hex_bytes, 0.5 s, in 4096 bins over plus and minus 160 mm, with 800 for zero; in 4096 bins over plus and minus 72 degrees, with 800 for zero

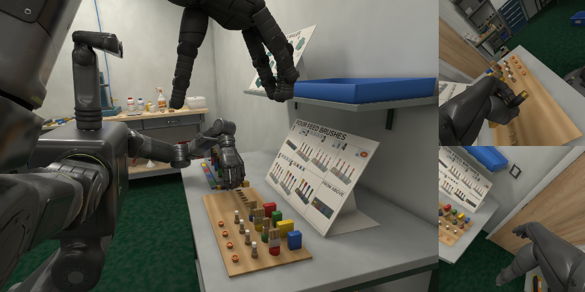R 9 21 286, 0 100 0, 98 0 21, 96, tips 15 -12 123, 21 106 124, 4 106 125, -13 107 122, -28 104 102. L 6 383 801, -3 100 -9, -20 8 98, 14, tips 16 -33 124, 20 -63 125, 4 -61 125, -13 -59 121, -28 -59 109. Base. Camera 462, -2 28 96, 100 7 0

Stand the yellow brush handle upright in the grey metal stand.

8068017FE800800800000800800800800800800800800800800800800800800800824AB148295D9226AEFFF800800800800800800800800800800800800800800800800800800
